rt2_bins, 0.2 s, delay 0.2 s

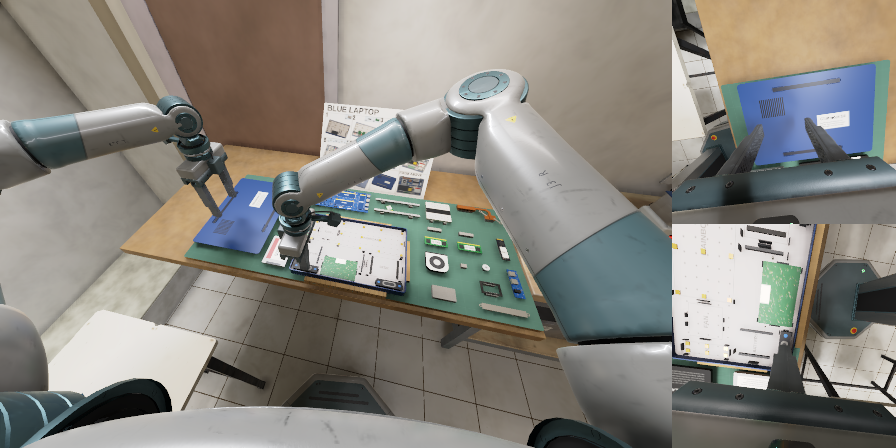R 448 120 46, -1 0 -100, -99 14 1, 0. L 601 385 120, 0 0 -100, 99 -14 0, 76. Base. Camera 133 9 597, 65 5 -76, 8 -100 0

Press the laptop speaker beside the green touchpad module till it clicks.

0 128 128 121 128 128 128 255 128 128 128 128 128 128 103 128 128 128
